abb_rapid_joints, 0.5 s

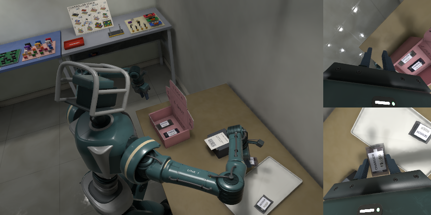R joints 97 72 -108 105 69 -78 90, 466 -435 96, 22 -27 -94, -80 -60 -1, 49. L joints 92 62 -93 112 83 -84 57, 453 282 135, 15 2 -99, 11 -99 -1, 30. Torso joints 365. Base. Camera -228 -723 1113, 46 58 -67, 70 -70 -12
T_ROB_R: MoveAbsJ [97.2,72.5,-107.5,105.0,68.6,-77.7,89.8], vmax, fine, tool0;
T_ROB_R: g_MoveTo 49.0;
T_ROB_L: MoveAbsJ [92.4,62.1,-93.0,111.9,83.1,-84.2,56.6], vmax, fine, tool0;
T_ROB_L: g_MoveTo 29.9;
Set_torso [365.3];
Set_base [0.0,0.0,0.0];

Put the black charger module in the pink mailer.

T_ROB_R: MoveAbsJ [99.1,66.8,-108.5,125.0,67.3,-83.9,104.5], vmax, fine, tool0;
T_ROB_R: g_MoveTo 44.2;
T_ROB_L: MoveAbsJ [92.6,62.1,-92.8,111.9,83.3,-84.4,56.5], vmax, fine, tool0;
Set_torso [363.4];
Set_base [0.0,0.2,0.0];
